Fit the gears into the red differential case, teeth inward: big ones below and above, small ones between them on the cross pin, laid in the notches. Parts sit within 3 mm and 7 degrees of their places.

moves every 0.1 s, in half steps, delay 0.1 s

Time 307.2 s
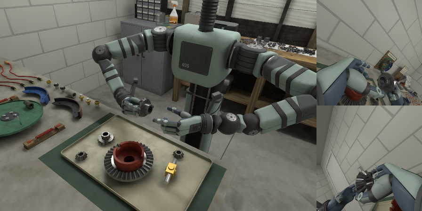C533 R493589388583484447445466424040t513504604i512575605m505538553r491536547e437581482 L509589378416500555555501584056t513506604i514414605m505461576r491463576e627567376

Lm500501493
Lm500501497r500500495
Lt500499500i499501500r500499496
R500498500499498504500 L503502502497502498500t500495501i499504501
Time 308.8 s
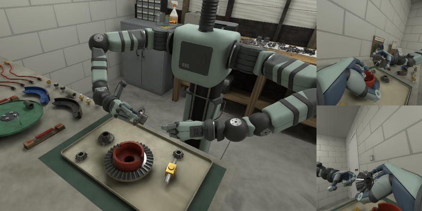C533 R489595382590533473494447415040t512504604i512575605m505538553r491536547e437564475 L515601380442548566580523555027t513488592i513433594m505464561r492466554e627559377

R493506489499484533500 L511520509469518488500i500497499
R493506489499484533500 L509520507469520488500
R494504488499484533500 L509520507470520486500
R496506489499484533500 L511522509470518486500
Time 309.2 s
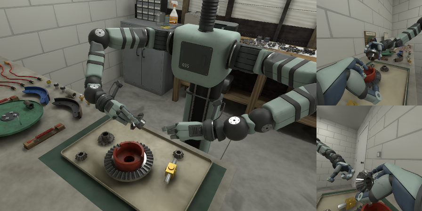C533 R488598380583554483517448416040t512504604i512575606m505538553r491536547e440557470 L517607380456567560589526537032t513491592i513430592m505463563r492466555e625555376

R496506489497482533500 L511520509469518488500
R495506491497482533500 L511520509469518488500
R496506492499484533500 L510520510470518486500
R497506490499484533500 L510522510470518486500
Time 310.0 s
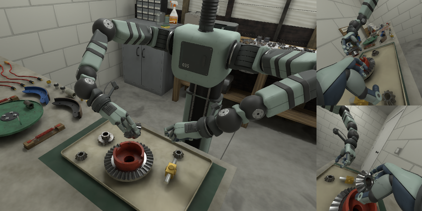C533 R485604375550587500558466426040t512504604i512575606m505538553r491536547e451544457 L522617382483593532598518501032t513491592i513429592m505463563r492466555e617545375

R496508492497484533500 L511522512470518486500
R496508492499484533500 L510522510469518488500e474486497
R497508490499484533500 L510522510470518489500
R499508492499484533500 L510524510475516490500
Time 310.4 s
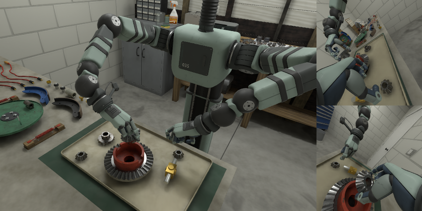C533 R483607373528596504573482435040t513504604i512575606m505538553r491536547e459540451 L525622383494599511599507485032t513491592i513429592m505463563r492466555e612541375

R499508492498484532500 L507524508482512491500
R498512493499486527500t500522498i502479499 L503524505489506494500
R498514496499490520500 L502522504
R500516500498494512500
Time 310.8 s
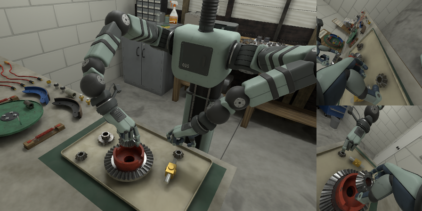C533 R482610370507600505582498443040t512504604i512575606m505538553r491536547e467537446 L526628383500600500597500477032t513491592i513429592m505463563r492466555e608541374

R500516503 L500502503
R501510506
R499502504
hold
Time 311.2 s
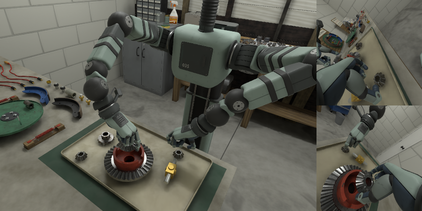C533 R482613370503600505583500445040t512504604i513575606m505538553r491536547e467538445 L526629384500600500597500477032t513491592i513429592m505463563r492466555e608541374

hold
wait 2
R499494504
L499498502
hold
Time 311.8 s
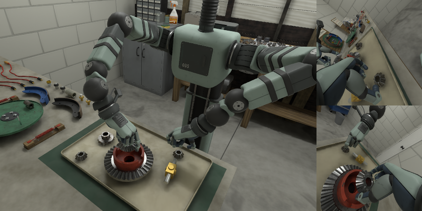C533 R482613370503600505583500444040t512504604i513575606m505538553r491536547e467538445 L526629384500600500597500477032t513491592i513429592m505463563r492466555e608541374

Rt502522499
hold
hold
R502502504496500502500
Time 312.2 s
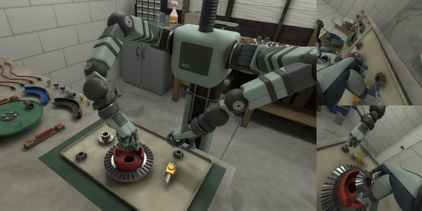C533 R482613370503600505583500444040t512504605i513575606m505538553r491536547e467538445 L526629383500600500597500477032t513491592i513429592m505463563r492466555e608541374

R502508504495498503500
R502516504495498503500
R503524502495498503500
R502530504496500502500
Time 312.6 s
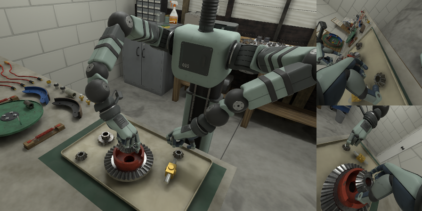C533 R482617370501600501584500445040t512504605i513575606m505538553r491536547e468538444 L526629383500600500597500477032t513491592i513429592m505463563r492466555e608541374

R502532504
R499532504
R500530503
R500526503
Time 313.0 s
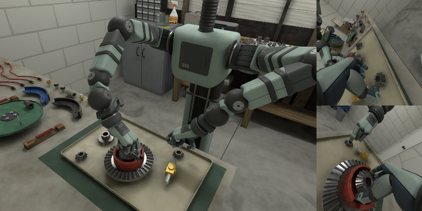C533 R482625370501600501584500445040t512504605i513575606m505538553r491536547e468542443 L526629383500600500597500477032t513491592i513429592m505463563r492466555e608541374

R500518503
R502514504
R502508504
R502504504
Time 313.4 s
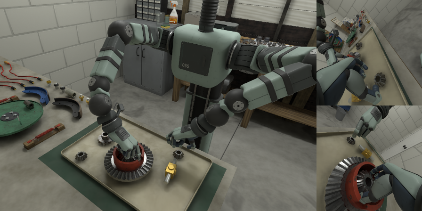C533 R482628370501600500584500445040t512504605i513575606m505538553r491536547e468545442 L526629383500600500597500477032t513491592i513429592m505463563r492466555e608541374

hold
hold
R500504503t501512500i501490500 L499508502
Rt501500500i501500500 L497518500498502499500
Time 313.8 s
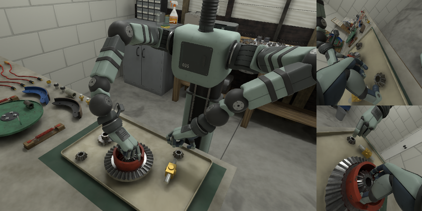C533 R482628370500600501584500445040t512504605i513575606m505538553r491536547e468545442 L526629383500600500597500477032t513491592i513429592m505463563r492466555e608542374

R501504506t500499500i500501500 L497528500
Ri500501500 L497532500
Rt500499500i500502500 L499534502499500502500
Rt500499500i500502500 L499532502t500499499i500502499
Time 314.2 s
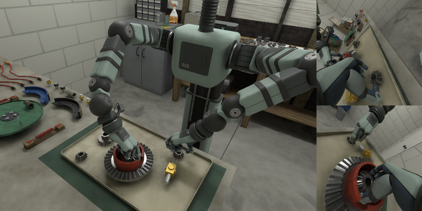C533 R482628370500600500584500445042t512503605i512576606m505538553r491536547e468545442 L526636383500600500597500476032t513491592i513429592m505463563r492466555e605545372

R499494504t500495500i500506500 L499526502t500496498i500505499
R499480504t501494500i501506500 L499518502t500496499
R499458504t501493499i501506499 L500508503t500496499i500505500
R501440506t501493499i501506499 Li501505500
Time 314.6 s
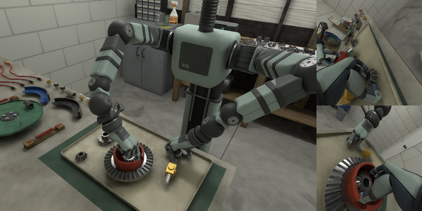C533 R482625370501600501584500445043t512502606i513578607m505538553r491536547e468542443 L525640383499600499597500476026t513488591i513434591m505464561r492466555e604547372

R497442510t501492499 Lt500501500i500505500m500500501
R493450515t501497499i500501499m500499503r500499502 Lt500501500i500505500
R490464515t500501500m500499506r500498505 L502504501t500498500i500501499
R492476514m500499506r501498505 Lt500495500i500503499m500500499r500500498
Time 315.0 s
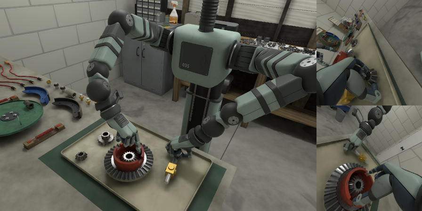C533 R481614372501600500584500445051t513496604i513582605m505537556r491535549e467535446 L525640383499600499597501476024t513488590i514438592m505464561r492466555e604548372

R495488509m500500505r501499505 Lm500500498
Rm500500504r500500504 Lm500500497r500500497
Rr500500503
Lm500500498r500500498
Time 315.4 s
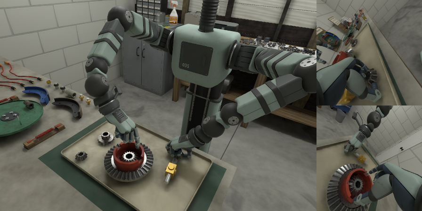C533 R480613373501600501584500445050t512497605i513582605m505536562r492534555e467534447 L525640383499600499597500476023t513486591i514437591m505464558r492466552e604548372

Rm500500501 Lm500500498r500499498
hold
hold
R499502502
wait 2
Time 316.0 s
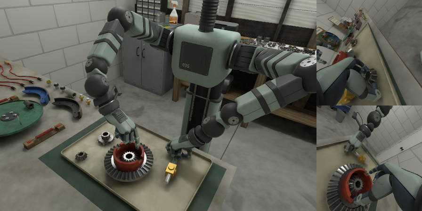C533 R480613373501600501584500445050t512497605i513582605m505536562r492534555e467534447 L525640383499600499597500476023t513486591i514437591m505464557r492465550e604548372

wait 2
Rt500498500i500502500
Rt500496500i500504500
Rt500494499i500506499
Rt500495499
hold
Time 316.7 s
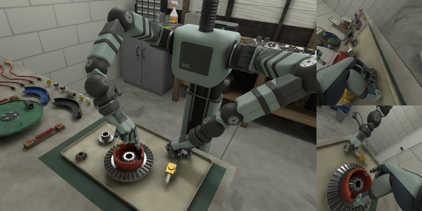C533 R480613373501600501584500445059t512491604i513588604m505536562r492534555e467534447 L525640383499600499597500476023t513486591i514437591m505464557r492465550e604548372

hold
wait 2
R500498503502504497500t500507501i500497501 L500490503
R499496504503508492500t501510498i500494501 L499476502
R497492510507514488500t500512493i500490498 L496460502508496503500t501496499i501505499
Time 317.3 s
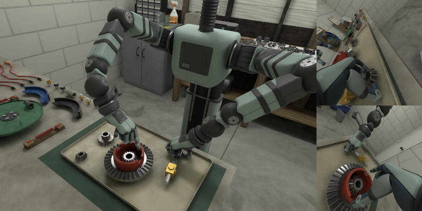C533 R480613373502600502583499444056t512493604i513587604m505536562r492534555e466534447 L526639383500600499597500476022t513486591i514438591m505464557r492465550e604546372

R496488515511518483500t500511489i500490493 L490452503515492510500t501495498m500499499r500500499
R496486515513524477500t500504494 L485454503522490515500t501494498i501506498m500499498
R497486513514526476500t500503495i500497494 L479460501528486517500t500493498i501507498r500499498
R494488513514526476500t500501498i500497495 L477466500529486518500
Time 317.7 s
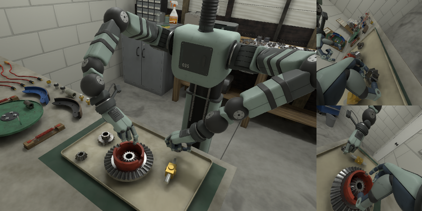C533 R480611375517598508573493432038t513505595i513575599m505536562r492534555e461536451 L523630383492599511598510483022t514485590i514438592m505463555r492465550e610546373

R494488513514526476500t500505498i500497501m500500499 L478466503531486519500m500500498r500499498
R496488515516526474500t500501499i500499499m500501500 L478464503531484519500
R498486516517526475500t500501500i500499499m500501500 L479464504531484519500
R496488517516526477500t500502500i500496498m500500499r500500499 L479466504529484521500e518532499
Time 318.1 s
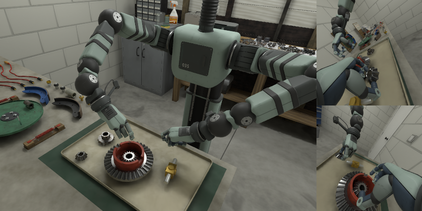C533 R480608378536592514557490418034t513508593i513572597m505537562r492534555e455538456 L517623384477592532597525498021t513484590i514438592m505463553r492464548e614551373

R498488516514526476500t500499500i500499498m500499500r500500501 L480466502528486520500e511534499
R498488516514526476500e468520528 L479466501529486518500e511532499
R496488515514526476500m500500501e469518529 L478466503531484519500e506530502
R495488516514526476500 L478468505531484519500
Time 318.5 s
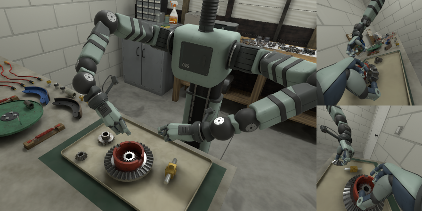C533 R480605381554583515539491408033t513508593i513571594m505536562r492534556e449541462 L512615385461579547592537515021t513484591i514438592m505463553r492464547e617557373

R496488517514526476500 L479468504529484521500
R498488516514526476500 L479468504529486521500
R498488516517526475500 L479466504531486519500
R498488516516526474500 L478466505531484519500
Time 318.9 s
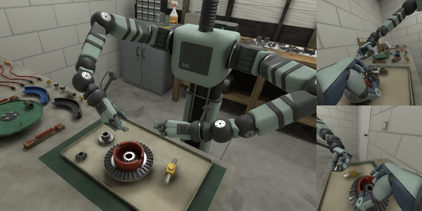C533 R479603383571570511519497402034t513507593i513571594m505537563r492534556e444542469 L507608386445561558583544534021t513484591i514438592m505463553r492464547e618563373

R496488517514526476500 L478468505529484518500
R496490517514526476500 L478468505529486518500
R499488517514526476500 L479468507531486519500
R499490517516526477500 L479468507529484521500
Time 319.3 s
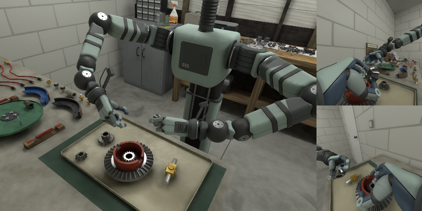C533 R479600386584554503500506400034t513507593i513571594m505537563r492534556e440544476 L502601386432539562573544552021t513484591i514438592m505463553r492464547e616569372

R499488517516526477500 L478468505529484521500
R499488517514526476500 L478468505531484519500
R499488517514526476500 L479470507529486518500
R499488517514526476500 L482474506523488516500
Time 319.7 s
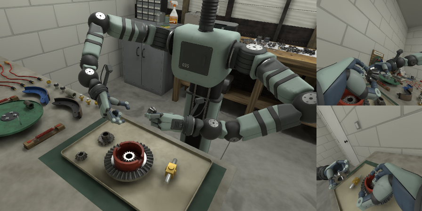C533 R479597389592539492483518403034t513507593i513571594m505537563r492534556e437546484 L497594387421515560560540569021t513484591i514438592m505463553r492464547e612575372

R499488517514526476500 L485478506520490513500
R499488517516526477500 L491484505514492508500
R501488518516526477500 L495490503508496506500
R502488517514526476500 L499494502505498504500
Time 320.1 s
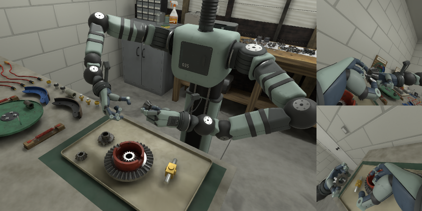C533 R479594392594524477470533411034t513507593i513571594m505537563r492534556e435547492 L493589388417501555552535578021t513484591i514438592m505463553r492464547e609578372

R502488517514526476500 L502498501
R502486517514526476500
R501488518514526476500
R501488518516526477500
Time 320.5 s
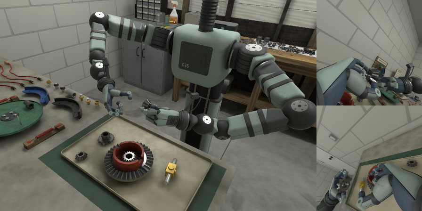C533 R479592394592510461461549422034t513507593i513571594m505537563r492534556e434548499 L493589388417499555552534579021t513484591i514438592m505463553r492464547e608579372

R505488517516524477500
R515490507512520482500
R524494496508516486500
R527494488
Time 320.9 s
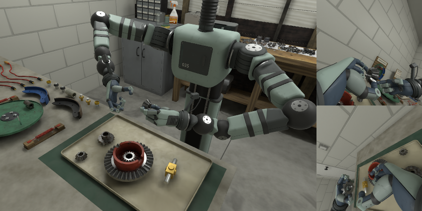C533 R480589396585501447458562434034t513507593i513571594m505537563r492534556e434547502 L493589388417500555552534579021t513484591i514438592m505463553r492464547e608579372

R526496487
R516498492500500500500
hold
hold
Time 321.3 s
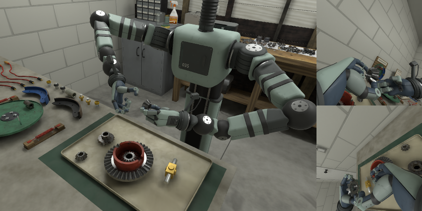C533 R484589393584500445458564436034t513507593i513571594m505537563r492534556e435546499 L493589388416500555552534579021t513484591i514438592m505463553r492464547e608579372

hold
R507498501498502499500
R515498497498504496500
R523496493496506492500
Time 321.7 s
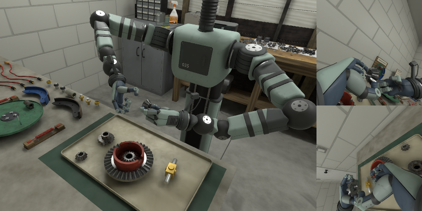C533 R484589393583499444458564436034t513507593i513571594m505537563r492534556e435547498 L493589388417500555552534579021t513484591i514438592m505463553r492464547e608579372

R532494489493508489500
R536494487493510489500
R534494486493510492500
R531496487495506493500
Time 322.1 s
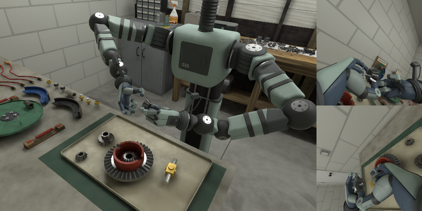C533 R490588390579491439458564436034t513507593i513571594m505537563r492534556e435548492 L493589388416500555552534579021t513484591i514438592m505463553r492464547e608579372

R531498487t500501498i500499498
R524498489t500505497i500496497
R517498491t500505498i500496498
R510500497t500505499i500496499
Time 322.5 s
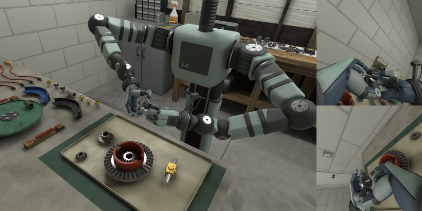C533 R496587387578488438459564436030t513510591i513569592m505537563r492534556e436548487 L493589388416500555552534579021t513484591i514438592m505463553r492464547e608579372

Rt500504500i500495500
Rt501505500i501495500
Rt500499500i501495500
R502498501t500501499i500499499r500500499
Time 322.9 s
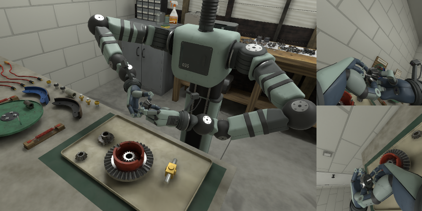C533 R497587387578488438459564436024t513514591i513564592m505537563r492534556e436548486 L493589388416500555552534579021t513484590i514438592m505463553r492464547e608579372

Rt500503499i500497499m500500498r500500498
Rt500504499m500500497r500500497
Rt500504499i500496499
Rm500500497r500500498
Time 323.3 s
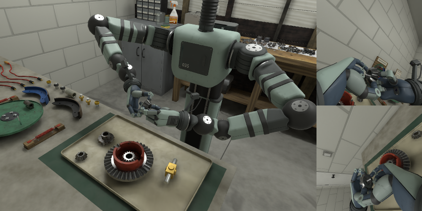C533 R497587387578488438459564436023t513515590i514563591m505537560r492534553e436548486 L493589388416500555552534579021t513484590i514438592m505463553r492464547e608579372

Rt501504500m500500497r500500498
Lt500496499i501506499
Rr500501498 Lt500499500i500502500
L500500503497500500500t500501500i500499500
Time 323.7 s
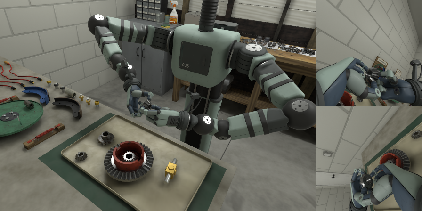C533 R496587387578489438458564436023t513515591i514563591m505537557r492534551e436548486 L493589388416500555552534579021t513484590i514438592m505463553r492464547e608579372

hold
Lt500502500i500499500
Li500499500
Lt499504500i499497500
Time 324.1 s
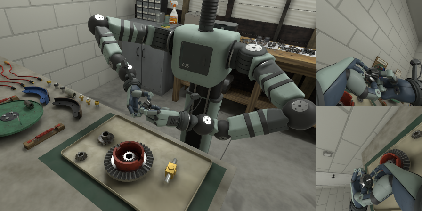C533 R497587387578488438459564436022t514515591i514563591m505537557r492535550e436548486 L493589388416500555551535578024t513486590i513436592m505463553r492464547e608579372

L508498499t499507501i499492500m500501503r500501502
Rt500505499i501494499m500500499 L516498492t499508503i499490503m500500505r500502505
L531498484t501505503i500494503m500500505r500502505e531498507
Rt500507499i501493499m500500498r500501498 L540498478t501502502i500499502m500500505r500501505e538498510
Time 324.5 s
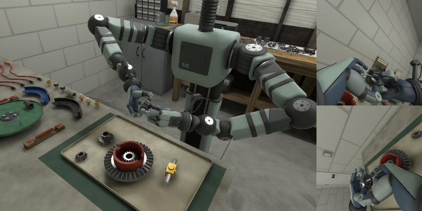C533 R497587387578488438459564436022t513515591i514563591m505537556r492535550e436548486 L496589386417500555552535578036t513494593i512427594m505463558r492466551e612578373

L541498477t500500501m500500504
Rt501507498m500500498 L535498479m500500503r500500503
L527500486501500498500m500500502
Ri501492497m500501498r500500499 L517500491
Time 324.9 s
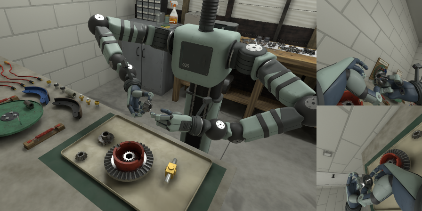C533 R497587387578488438459564436022t513516591i513563592m505537554r492536548e436548486 L504589381416500555552535578035t513494594i513428595m505463562r492466555e619576374

hold
L503498500
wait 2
Li500499501m500500501
Lt501503505i501495506m499499510
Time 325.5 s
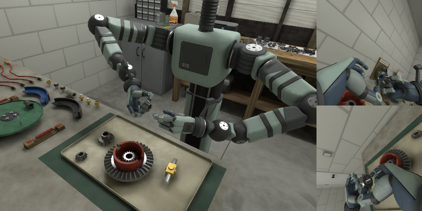C533 R497587387578488438459564436023t514515591i513563592m505538553r492536547e436548486 L505589380416500555552534579035t512494594i512428595m505463562r492466556e620576375

Lt502509509i503489509m499488529
Lt502514509i505486508m499469539
Lt500513505i506492505m501452532
Lt499507501m501462515
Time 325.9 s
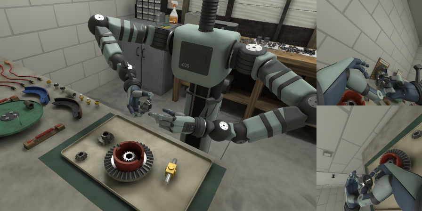C533 R497587387578488438459564436023t514515591i513563592m505538553r492536547e436548486 L505589380416500555552534578070t514507604i517412604m504436603r492466556e620576375

Lt498503500i503499500m501477502
Lm500489499
hold
Lt500501500
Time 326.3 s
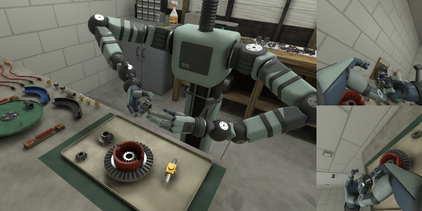C533 R497587387578488438459564436023t514515591i513563592m505538553r492536547e436548486 L505589380416500555552534578080t513510603i520411605m505411605r492466556e620576375

R499498502 Lt500494502i500502501m500502500
R492502501498500503500 L502500501496502499500t500490501i500505501m500506500
R480506502497500508500 L504504498491506495500t500487501i500508501m500509500
R466512504496498515500 L505508494483510492500t500489500i500510500m500511500
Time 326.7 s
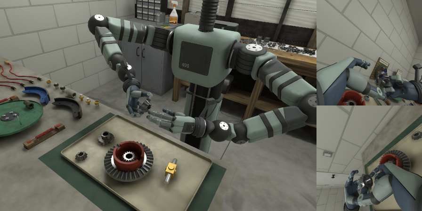C533 R495588387578490438457563435023t514515591i513563592m505538553r492536547e436549487 L505590380418503556554536576071t513501605i520417606m505416605r492466556e620575375

R452516503495498519500e494512521 L507512491477512490500t500491500i500510500m500511500
R435522502491498524500 L507516491473514486500t500496500i500510500m500511500
R420528500489496530500 L509518489470516484500t500495500i500504500m500505500
R412530501488494534500 L507516488468516482500i500504500m500504500
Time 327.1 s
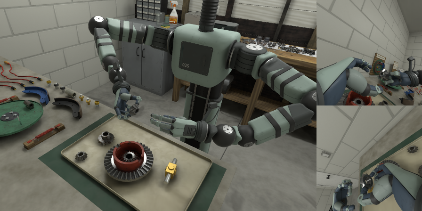C533 R482593387580500440448550431023t514515591i513563592m505538553r492536547e434551492 L507594378425522562564544563051t513493605i520428606m505429605r492466556e621571374

R413530503488496534500 L509516489470518484500t500498500i500499500m500501500
R421528503491496531500 L509516489470518484500t500494500i500502500m500503500r500500498
R432524502492496527500 L509518489470516484500t500500499m500501500r499500500
R445518502493498522500 L509518489470516484500t500498500m500502500
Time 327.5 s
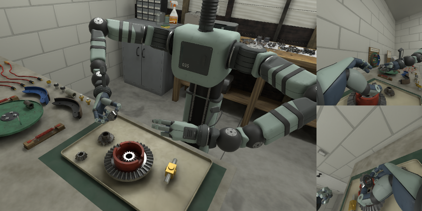C533 R464600387581514443441532426023t514515591i513563592m505538553r492536547e433553495 L509598375436544563576547544045t513488605i520430606m505431605r492466555e620565374

R458516502493498518500 L509518489468516482500t500502500m501500500r500500501
R470508502494498513500 L507516491468518482500
R480504502497500508500 L510516490468518482500
R490502503499500504500 L509518492470516484500t500501500
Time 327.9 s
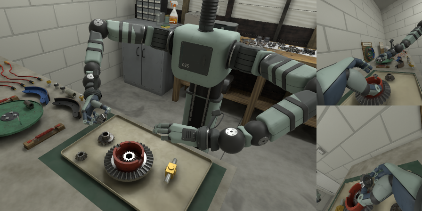C533 R457603387579520443439524424023t514515591i513563592m505538553r492536547e433554496 L511603372451565558586545523046t513490605i520430606m506431605r492466556e617558373

R499500502 L509518492468516485500
L507518491470518484500
L509518489470518484500
L509518492470516484500e473472499
